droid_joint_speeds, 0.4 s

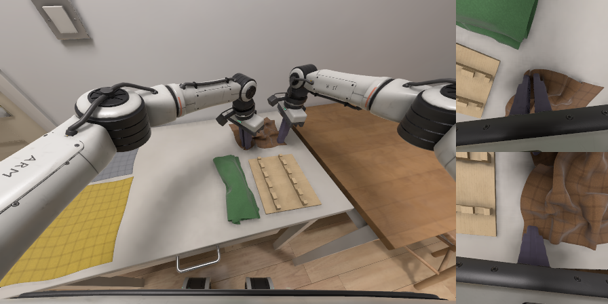R joints 92 22 -105 49 -79 80 -70, 619 -222 815, 0 0 -100, 99 12 0, 0. L joints 89 -8 -102 44 97 -71 5, 590 -74 816, 13 -14 -98, 72 69 0, 8. Torso joints 294. Base. Head 0 48. Camera 148 0 1261, 67 0 -74, 0 -100 0

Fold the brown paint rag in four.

[0.04, 0.00, 0.03, -0.04, 0.03, 0.07, -0.04, 1.00, 0.00, 0.00, 0.00, 0.00, 0.00, 0.00, 0.00, 0.96, 0.000, 0.000, 0.000, 0.000, 0.00, 0.00]
